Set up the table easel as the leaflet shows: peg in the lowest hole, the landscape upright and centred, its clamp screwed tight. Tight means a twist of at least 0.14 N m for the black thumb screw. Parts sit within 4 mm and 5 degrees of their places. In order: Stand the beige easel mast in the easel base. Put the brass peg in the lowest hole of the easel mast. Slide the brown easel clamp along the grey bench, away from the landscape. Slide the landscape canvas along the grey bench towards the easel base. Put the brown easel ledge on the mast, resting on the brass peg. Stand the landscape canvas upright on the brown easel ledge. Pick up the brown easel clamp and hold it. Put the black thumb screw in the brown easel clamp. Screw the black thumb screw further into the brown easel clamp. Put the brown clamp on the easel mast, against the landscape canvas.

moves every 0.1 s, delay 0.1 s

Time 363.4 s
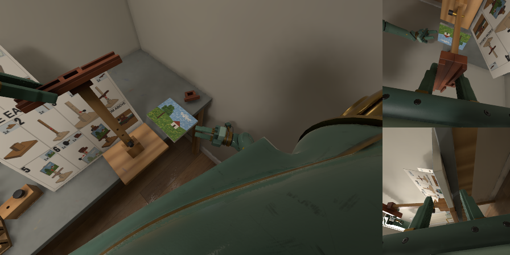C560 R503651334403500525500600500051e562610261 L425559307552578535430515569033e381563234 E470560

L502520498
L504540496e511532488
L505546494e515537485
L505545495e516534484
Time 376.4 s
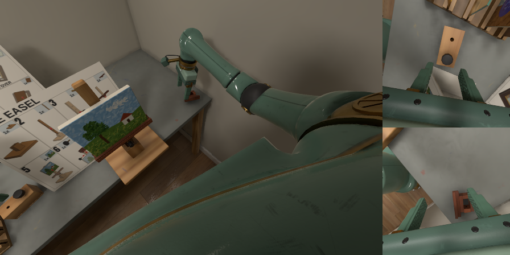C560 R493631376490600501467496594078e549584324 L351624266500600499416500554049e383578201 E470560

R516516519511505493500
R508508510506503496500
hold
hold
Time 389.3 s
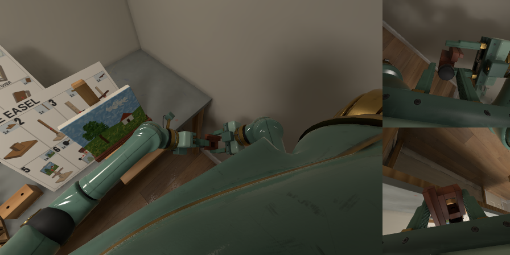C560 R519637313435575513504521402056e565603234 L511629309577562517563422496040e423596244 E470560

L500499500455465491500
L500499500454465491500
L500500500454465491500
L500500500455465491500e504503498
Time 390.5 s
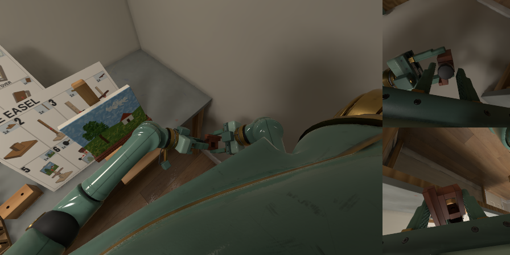C560 R519637313435575513504521402056e565603234 L511629310578561516440564548040e425598242 E470560

L500500499455465491500
L500500499454465491500
L500500500454465491500e504503497
L500499500455464491500
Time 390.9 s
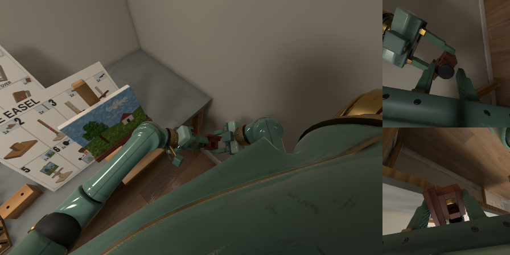C560 R519637313435575513504521402056e565603234 L511629309577561516447576463040e426599241 E470560

L500499500455464491500
L500500500458467491460
L500500500474480494500
hold
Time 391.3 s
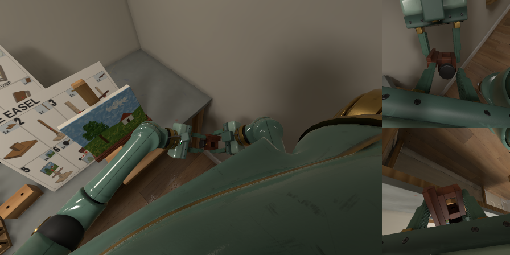C560 R519637313435575514504521402056e565603234 L511629309578561516490538408028e427600240 E470560

L501499500499499500500
L501499500503502501500
L501499500520515504500
L500500500537529507500
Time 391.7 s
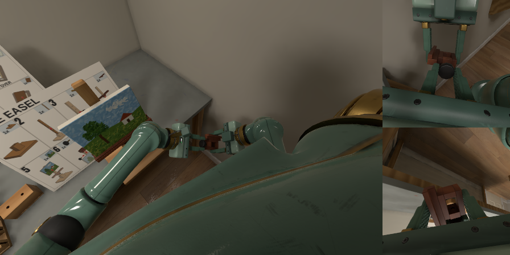C560 R519637313435574514504521402056e565603234 L511629309577561517482546413028e427599240 E470560

L500500500544534509500
L500500500545535509500
L500499500546535509500
L500499500546535508500
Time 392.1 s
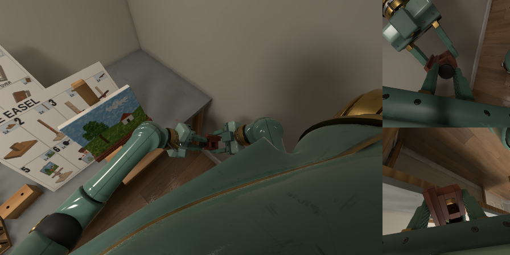C560 R519637313435575514504521402056e565603234 L511629309577562516441579480028e426598241 E470560

L500499500545535508500
L500500500545535509500
L501500500546535509500
L500499500546535508500
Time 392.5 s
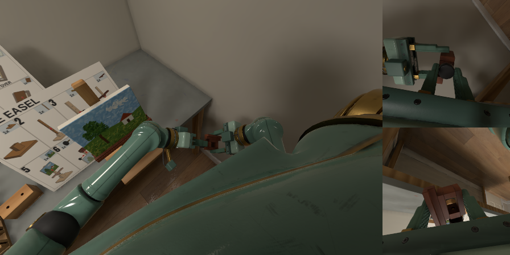C560 R519637313435575514504521402056e565603234 L511629309577561516441560554028e424598242 E470560

L500499500546535509500
L500500500546535509500e500500500
R500499499500499501500 L500500500545536509500
R500499499 L500500500545535509500
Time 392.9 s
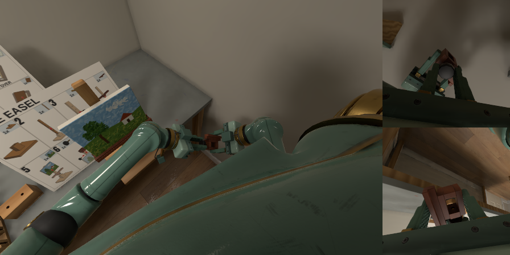C560 R519637313435575514503521402056e565603234 L511629309578561516488489599028e424597243 E470560

L500500500546535509500
L500500500546535509500
L500500501546535509500
L500500501546535509500
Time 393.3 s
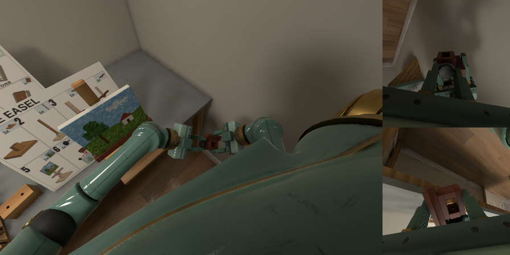C560 R519637313435575514503521402056e565603234 L511629309578561516541432560028e423596243 E470560

L500500501546535509500
L500500501546535509500
L500499501546535509500
L500499501542532508500
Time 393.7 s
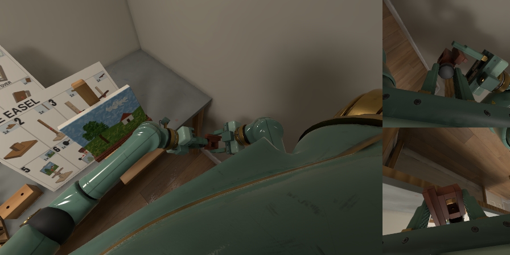C560 R519637313435575514503521402056e565603234 L511629309577561516563424487028e422596244 E470560

L501499501526520505500
L501499501509507501500
hold
hold
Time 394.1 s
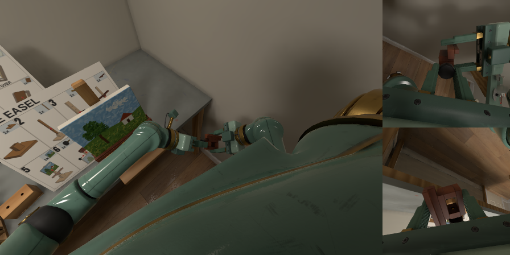C560 R519637313435575514503521402056e565603234 L511629309577562516560438449028e422595244 E470560

L500499500500499499514
L500499500500499499512
L501500500
hold
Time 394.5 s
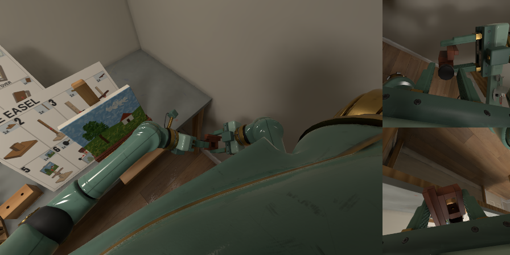C560 R519637312434574513504521402056e565603234 L511629310577561517560438450040e422595244 E470560

L500500500497498499500
L500500500481485496500
L500499499463472493500
L500499499456467492500e503502499
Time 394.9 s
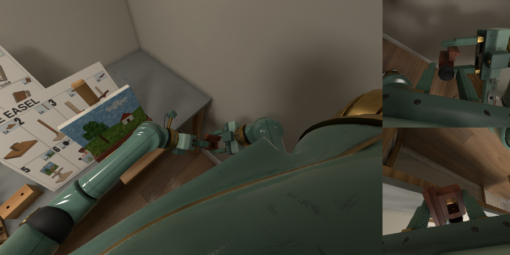C560 R519637312434574513504521402056e565603234 L511629310578561516563427474040e422595244 E470560

L500499500455466491500
L500499500454465491500
L500499500454465491500
L500500500454465491500
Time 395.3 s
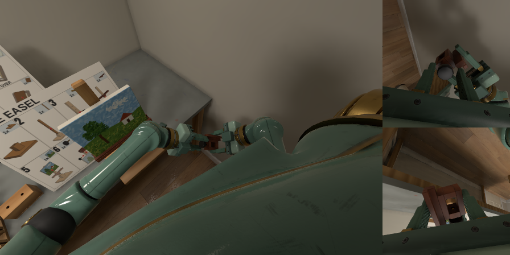C560 R519637312434574513504521402056e565603234 L511629310578561516538435566040e423596244 E470560

L500500500454465491500
L500499500455465492500
L500499500455466492500e503502498
L500500500454466491500
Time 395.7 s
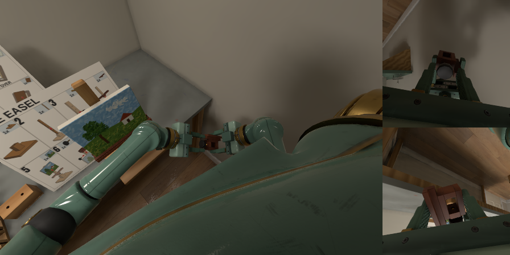C560 R519637312434574513504521402056e565603234 L511629310578561515485494599040e424597243 E470560

R500500500 L500500500454465491500
L500499500455465491500
L500499499455465491500
L499500499454465491500
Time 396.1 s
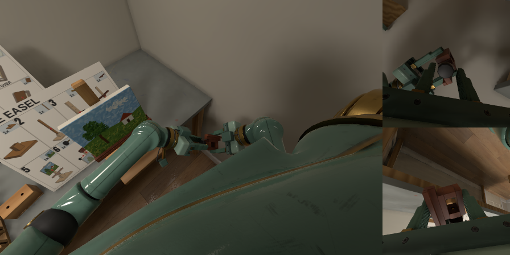C560 R519637313434574513504521402056e565603234 L511629310578560516447552567040e424597243 E470560

L499500500454465492500
L500500500454466492500e503502498
L501499500455466491500
L500499500455465491500
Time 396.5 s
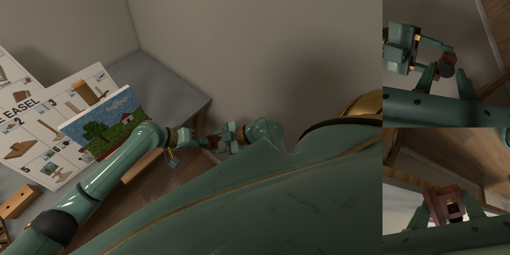C560 R519637313434574513504521402056e565603234 L511629310578561515444579474040e425598242 E470560

L500500499454465491500
L500500499454465491500
L500500500458468492460
L500500500474480495500
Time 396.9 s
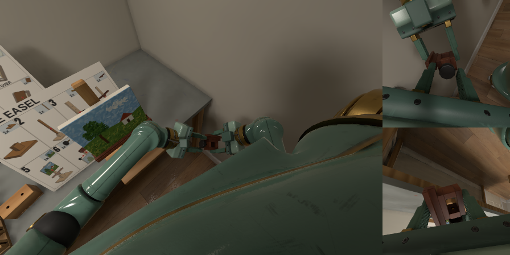C560 R519637313434574513504521402056e565603234 L511629310578560516480548415039e425598242 E470560

hold
hold
L500499501504502501500
L500499501520515504500
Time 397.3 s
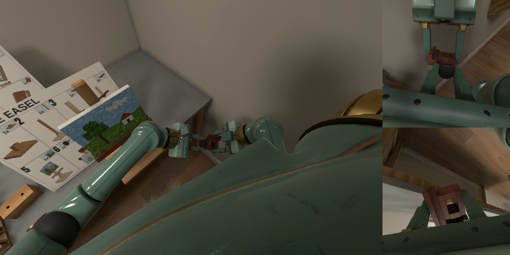C560 R519637313434574513504521402056e565603234 L511629309578561515491535407028e425598242 E470560

L500499500537528507500
L500499500545534508500
L501499501547535508500
R500500499500500500500 L501499501546535508500
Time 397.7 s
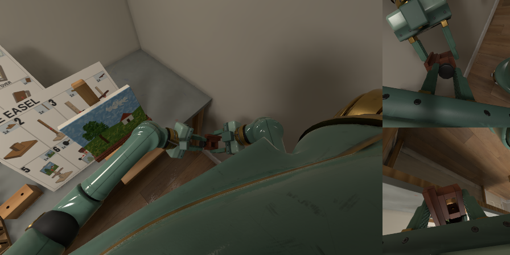C560 R519637313435575513504521402056e565603234 L511629309578561515453573450028e424597242 E470560

L500499501546535508500
L500499501546535508500
L500499500546534508500
L501498500546534507500
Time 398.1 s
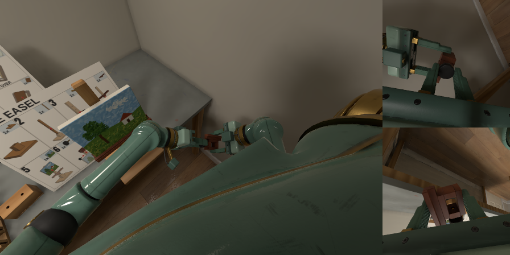C560 R519637313435575514504521402056e565603234 L511629310577561515438570535028e424597243 E470560

L501498501546535507500
L501498501546535508500
L500499500545535508500
L500499500545535508500
